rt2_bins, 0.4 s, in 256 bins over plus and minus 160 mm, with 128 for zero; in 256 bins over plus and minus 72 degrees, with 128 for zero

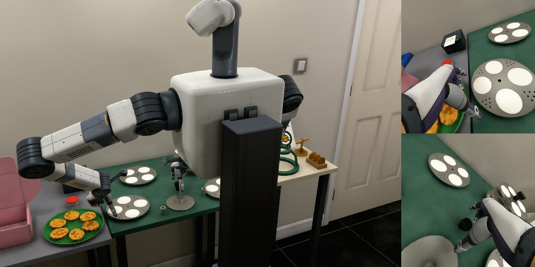R 542 -39 37, 0 0 -100, 100 0 0, 71, tips 15 -12 123, 15 104 124, 7 44 74, -10 40 65, -22 39 59. L 453 296 51, 8 -25 -96, -96 -28 -1, 72, tips 15 12 123, 15 -106 124, 6 -44 74, -10 -40 66, -21 -39 60. Base. Camera -887 499 937, 84 -38 -39, -41 -91 1

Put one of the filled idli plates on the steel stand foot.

0 124 151 137 132 128 135 67 128 128 128 128 128 128 128 128 128 128 128 128 128 128 128 128 128 128 128 128 128 65 128 128 128 128 128 128 128 128 128 128 128 128 128 128 128 128 128 128
